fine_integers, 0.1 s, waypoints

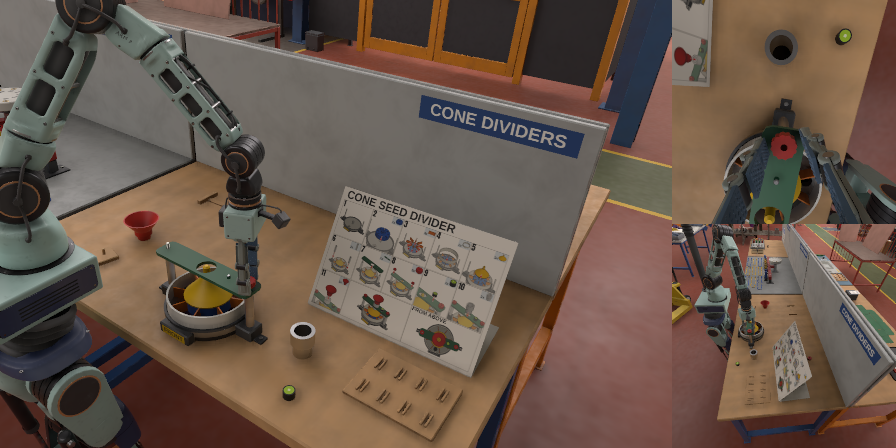R 293 -325 1010, -1 0 -100, -91 -42 1, 44. Base. Camera -395 -971 1714, 72 46 -52, 56 -83 5
29309,-32510,100983,26420,-16888,-33,4386,0,0,0

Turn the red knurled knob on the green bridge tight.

29305,-32509,101044,29738,-10141,-99,4386,28,74,0
